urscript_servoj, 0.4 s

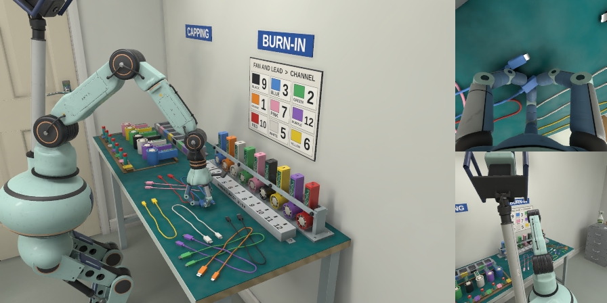R joints 36 37 99 -2 30 113, 388 -345 1, 0 -15 -99, -84 -53 8, 17, tips 0 -16 132, 16 9 130, -13 8 132. Torso joints 208. Base. Camera -102 -1432 683, 45 82 -37, 88 -48 -1
servoj([0.6311, 0.6419, 1.7356, -0.0304, 0.5274, 1.9781])
rq_move(224)
set_thumb([0.000, -0.016, 0.132])
set_index([0.016, 0.009, 0.130])
set_middle([-0.013, 0.008, 0.132])
set_torso([0.208])
set_base([0.000, 0.000, 0.0000])

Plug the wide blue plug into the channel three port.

servoj([0.6353, 0.5953, 1.7368, -0.0227, 0.5779, 1.9657])
rq_move(252)
set_thumb([0.000, -0.013, 0.130])
set_index([0.013, 0.008, 0.130])
set_middle([-0.009, 0.004, 0.129])
